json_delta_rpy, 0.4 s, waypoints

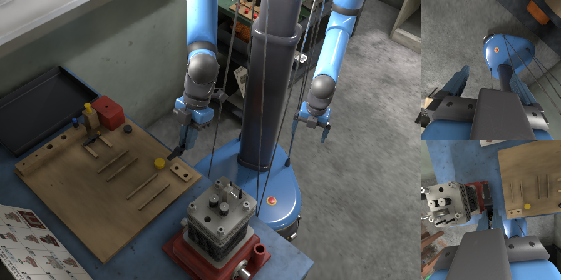R 525 -84 1126, 33 -7 -94, -36 -93 -5, 11. L 160 216 891, 0 0 -100, 0 -100 0, 94. Base. Camera 1188 216 2040, -59 -21 -78, -35 93 2

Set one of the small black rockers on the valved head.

{"right": {"position": {"x": 46.2, "y": 125.8, "z": 56.1}, "rotation": {"roll": 2.0, "pitch": -2.0, "yaw": 0.5}, "grip": 0.00}}
